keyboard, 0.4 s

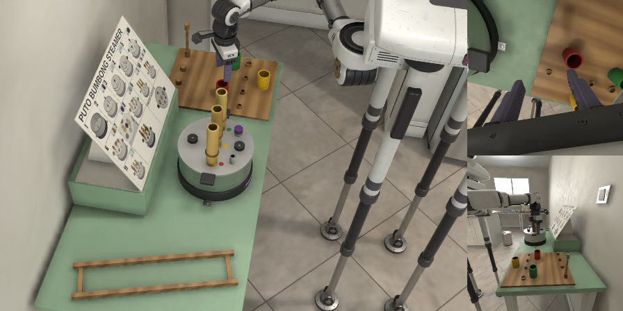R 31 1286 1397, 0 100 -1, -35 1 94, 61. Base. Camera 1481, 4 77 63, 100 -5 0

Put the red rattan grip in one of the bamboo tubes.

> d2 f60 w53 q1
